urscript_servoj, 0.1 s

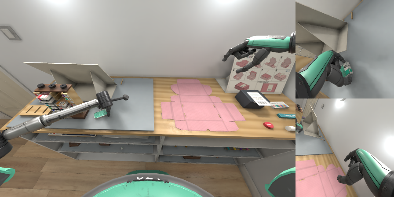R joints 24 102 -16 107 136 -43 -41, 473 -345 342, 28 22 -94, 72 60 35, 35, tips 15 12 124, 15 81 125, 7 44 74, -10 40 66, -21 39 60. L joints 48 52 -70 110 22 -89 80, 463 256 32, -9 18 -98, -89 -46 0, 35, tips 15 -12 124, 15 -81 125, 6 -44 74, -10 -40 66, -22 -39 59. Torso joints 336. Base. Head 0 45. Camera 100 0 542, 68 0 -74, 0 -100 0
servoj([0.4242, 1.7836, -0.2872, 1.8685, 2.3699, -0.7423, -0.7210]) # right
rq_move(162) # right
set_thumb([0.015, 0.012, 0.124]) # right
set_index([0.015, 0.081, 0.125]) # right
set_middle([0.007, 0.044, 0.074]) # right
set_ring([-0.010, 0.040, 0.066]) # right
set_little([-0.021, 0.039, 0.060]) # right
servoj([0.8417, 0.9139, -1.2210, 1.9218, 0.3828, -1.5612, 1.3992]) # left
rq_move(162) # left
set_thumb([0.015, -0.012, 0.124]) # left
set_index([0.015, -0.081, 0.125]) # left
set_middle([0.006, -0.044, 0.074]) # left
set_ring([-0.010, -0.040, 0.066]) # left
set_little([-0.022, -0.039, 0.059]) # left
set_torso([0.336])
set_base([0.000, 0.000, 0.0000])
set_head([0.0006, 0.7853])

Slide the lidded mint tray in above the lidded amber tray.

rq_move(161) # right
set_index([0.015, 0.082, 0.125]) # right
set_ring([-0.010, 0.040, 0.065]) # right
servoj([0.8392, 0.9110, -1.2224, 1.9173, 0.3788, -1.5572, 1.4011]) # left
rq_move(176) # left
set_thumb([0.015, -0.016, 0.124]) # left
set_index([0.015, -0.076, 0.125]) # left
set_ring([-0.010, -0.040, 0.065]) # left
set_little([-0.021, -0.039, 0.059]) # left
